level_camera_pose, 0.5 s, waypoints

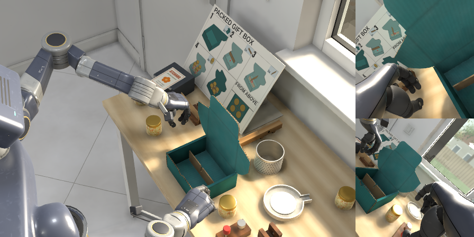R 45 1123 703, 28 89 37, 51 -46 73, 45, tips 13 5 121, 15 88 122, 6 44 74, -10 40 67, -21 39 60. L -15 1178 1069, -1 100 5, -84 2 -54, 17, tips 15 -31 124, 24 -63 126, 6 -62 125, -10 -40 66, -21 -39 59. Base. Camera 2104, -1 74 68, 100 1 0
R511781426528589537551454573045t500500500i500500500m500500500r500500500l500500500 L496794517499600505416502446017t500500500i500500500m500500500r500500500l500500500 B500500500

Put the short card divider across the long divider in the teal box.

R511781426528589537551454572045r500500499 L491797542499600505416502446017t499500501 B499500500
